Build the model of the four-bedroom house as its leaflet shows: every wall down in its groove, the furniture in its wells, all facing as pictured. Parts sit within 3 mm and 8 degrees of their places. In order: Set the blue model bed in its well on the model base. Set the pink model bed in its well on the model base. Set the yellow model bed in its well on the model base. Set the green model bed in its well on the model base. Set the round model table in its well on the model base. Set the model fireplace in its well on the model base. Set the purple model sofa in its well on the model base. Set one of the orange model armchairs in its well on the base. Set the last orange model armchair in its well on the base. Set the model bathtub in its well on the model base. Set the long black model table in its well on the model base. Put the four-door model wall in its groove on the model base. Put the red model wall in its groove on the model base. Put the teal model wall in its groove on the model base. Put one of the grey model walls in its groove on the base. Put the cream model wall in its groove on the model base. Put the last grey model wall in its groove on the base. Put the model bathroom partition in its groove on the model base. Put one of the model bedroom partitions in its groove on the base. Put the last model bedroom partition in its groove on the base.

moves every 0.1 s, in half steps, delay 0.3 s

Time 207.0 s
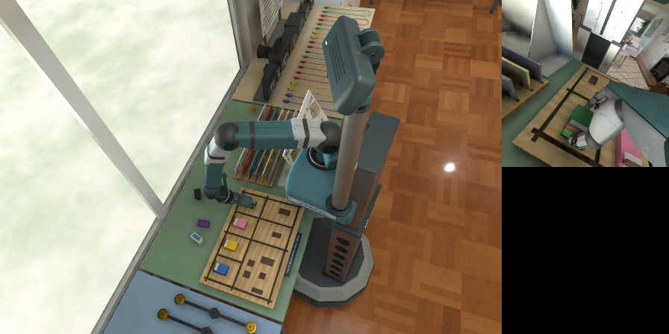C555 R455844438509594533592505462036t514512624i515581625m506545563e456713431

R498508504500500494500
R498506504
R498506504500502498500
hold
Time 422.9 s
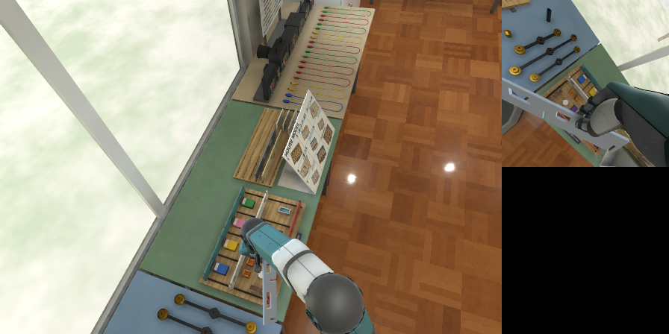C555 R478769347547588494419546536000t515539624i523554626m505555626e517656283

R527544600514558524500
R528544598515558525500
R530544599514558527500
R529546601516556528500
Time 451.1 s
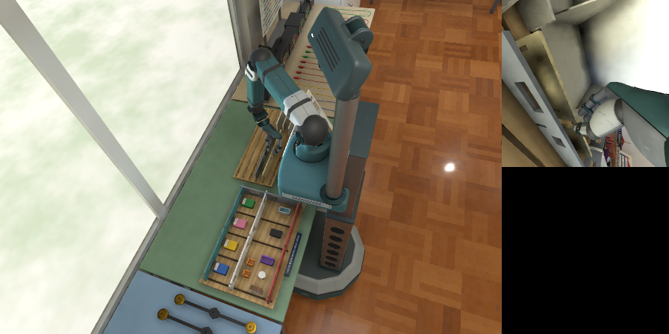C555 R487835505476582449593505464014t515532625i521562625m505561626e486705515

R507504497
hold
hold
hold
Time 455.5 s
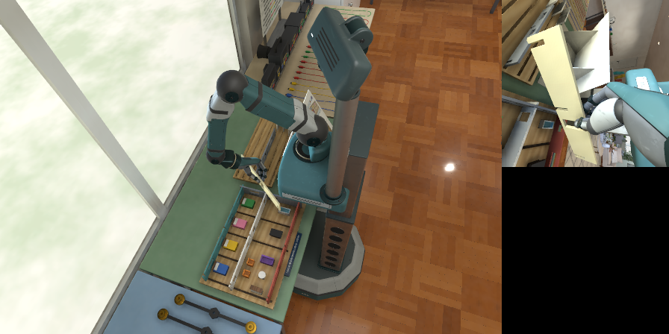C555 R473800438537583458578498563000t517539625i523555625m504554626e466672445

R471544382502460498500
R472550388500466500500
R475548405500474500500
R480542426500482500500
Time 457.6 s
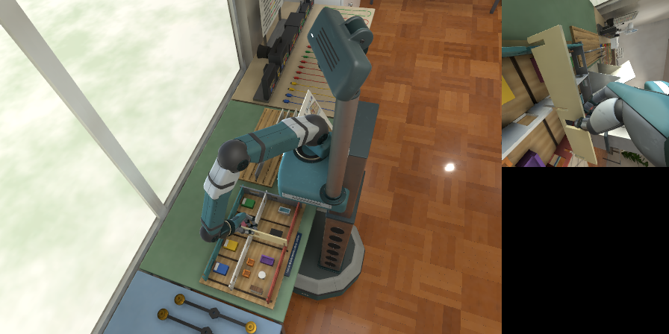C555 R463821392555582483528502596000t517539625i523555625m504554626e464698398

R500500500
R502502500
R502506500
R502508500
R500510500
R500510500
R502510500
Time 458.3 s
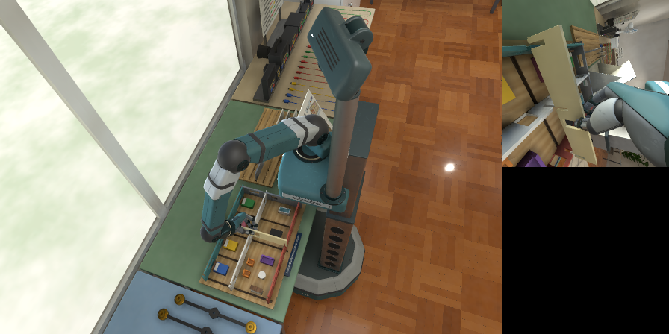C555 R463822392555582483528502596000t517539625i523555625m504554626e464698398

R502510500
R500510500
R500510500
R500510500
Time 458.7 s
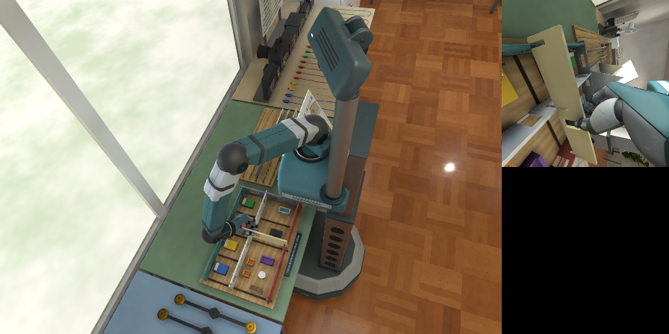C555 R463824392555582483528502596000t517539625i523555625m504554626e463700398

R500510500
R500510500
R500510500
R502510500
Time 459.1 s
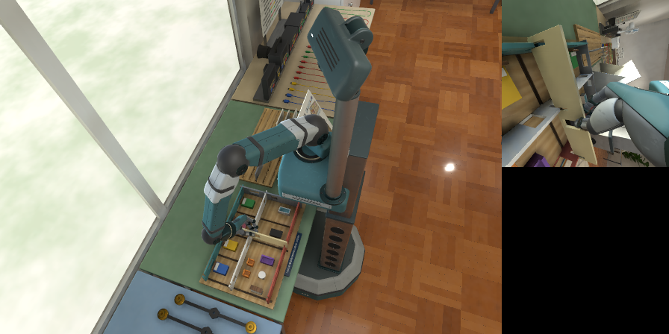C555 R463826392555582483528502596000t517539625i523555625m504554626e463702397

R502510500
R500510500
R500508500
R500506500
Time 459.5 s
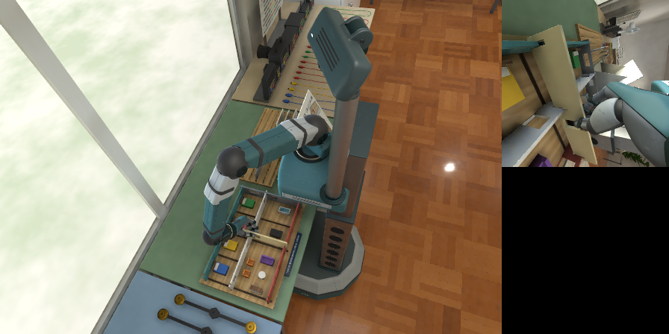C555 R463829392555582483528502596000t517539625i523555625m504554626e462704397

R502504500
R502504502
R500504502
R498504500
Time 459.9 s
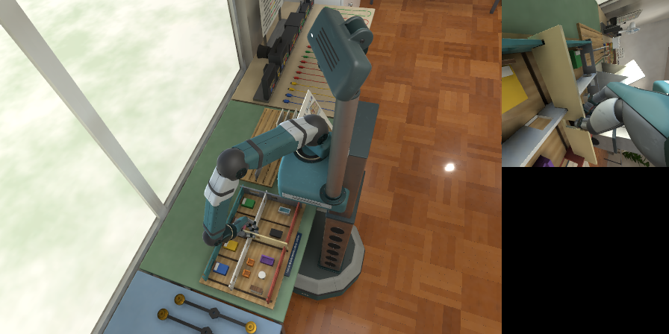C555 R463830392555582483528502596000t517539625i523555625m504554626e462705397

R500506500
R500510500
R500512500
R500512500
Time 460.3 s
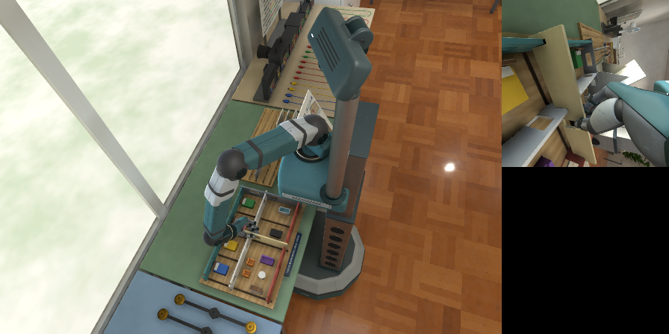C555 R463831392555582483528502596000t517539625i523555625m503554626e461706397

R498512500
R498512500
R498500500500500500500
hold
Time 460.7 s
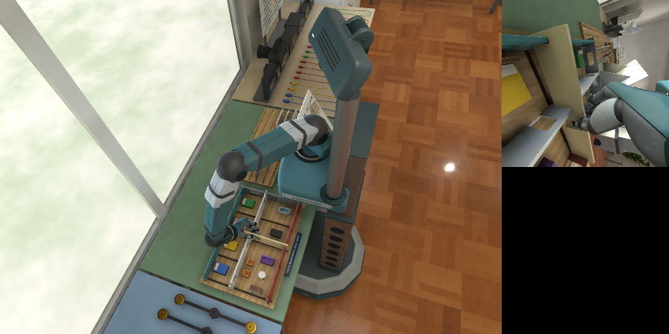C555 R463833392555582483528502596000t516539625i523555625m503554626e461708396

hold
hold
hold
hold
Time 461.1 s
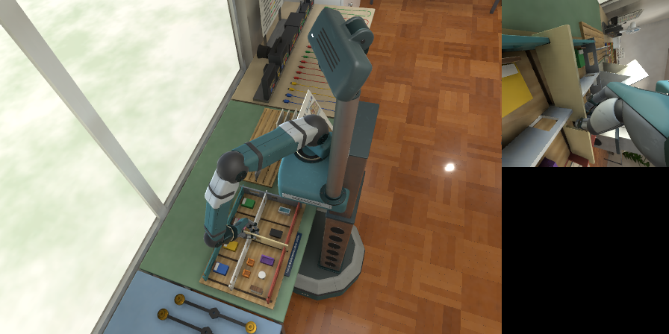C555 R463833392555582483528502596000t515539625i523555625m503554626e461708396

Rt504519493i498489496m501493497
Rt501508498i499496499m500497499
Rt500499500i500501500m500501500
Rt500497500i501503500m500503500
Rt500496499i501505499m500505499
Rt500494499i500507499m500507499
Ri499505500m500505500
Rt500497500i498501500
Rm501500500
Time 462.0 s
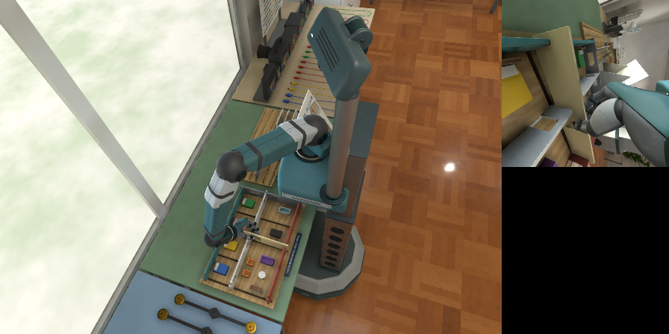C555 R463833392555582483528502596008t515536625i523559625m503558625e461708396

hold
Rt500501500
hold
hold
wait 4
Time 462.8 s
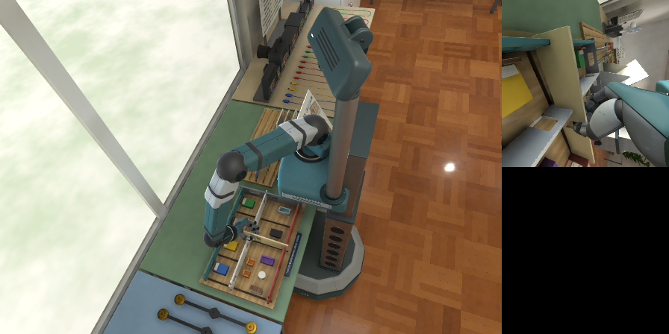C555 R463833392555582483528502596014t515532624i521561625m504562625e461708396

hold
R491482505500502498500t500499500i500501500m500501500
R480468509501504494500
R461468516502508490500
R448478522504512487500t500499500
R452486520504510487500
R467492513502506490500
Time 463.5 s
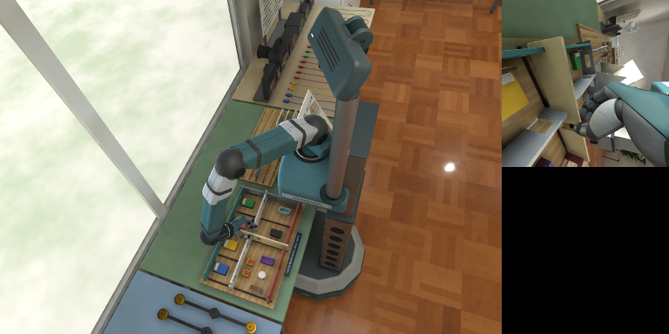C555 R460829393557580482530500595016t515532624i521562625m504562625e460706398

R485496506501504496500
R496498501
hold
hold
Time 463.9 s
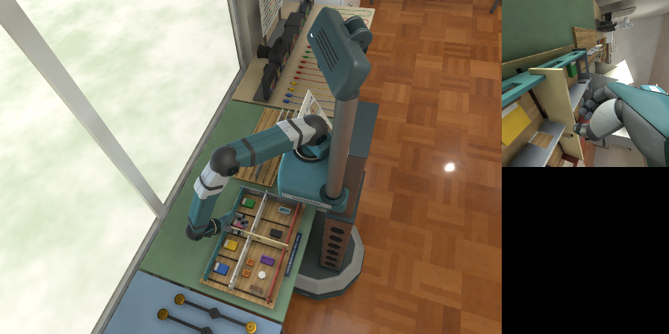C555 R451826397562576479536496593017t515531624i521562625m504562625e455711404

R500508500
R500516500
R500520500
R500520500
R500518500500500500500
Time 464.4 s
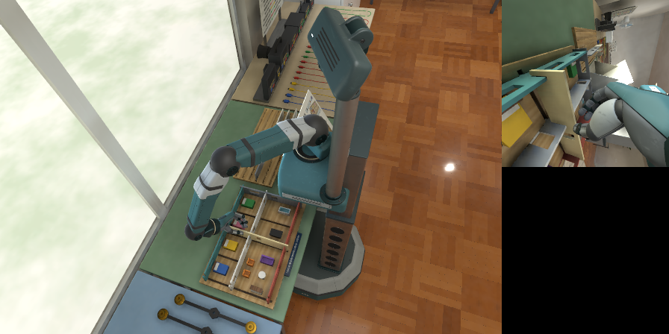C555 R451827397562576479536496593017t515531624i521562625m504562625e455712404

R502516500
hold
R500502500
R500500500
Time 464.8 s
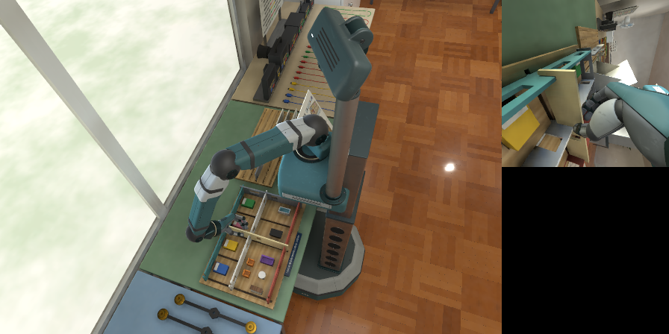C555 R451831397562576479536496593017t515531624i521562625m504562625e454716404

hold
Rt500504500i500497501m500496500
Rt501507498i500497499m500498499
R500500500t500503500i500497500m500497500
Rt501508498i500495498m500497499
Rt500499501i500500501m500499501
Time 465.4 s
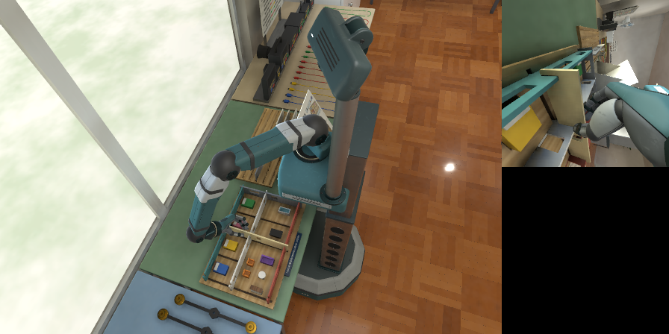C555 R451832397562576479536496593016t515531624i521562625m504562625e454717404

Rt500505498i500497499m500498499
R500500500t500505498i500497499m500498499
Rt500502501i500497501m500495500
Rt500495502i500503501m500499501
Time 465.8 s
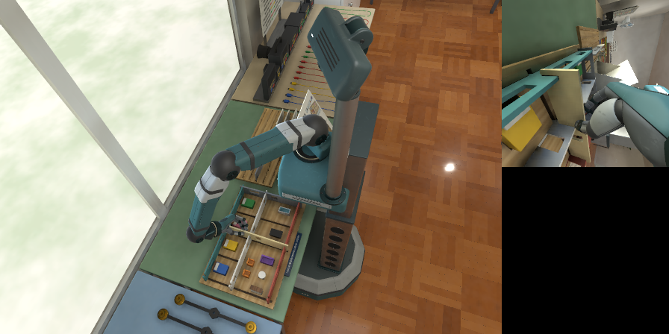C555 R451832397562576479536496593006t515537624i521558625m504558625e454717404

Rt501504499i499498499m500500499
Rt502514494i499493496m500498498
Rt502524490i499485494m500492496
Rt502519492
Rt499495503i500501502m500499502
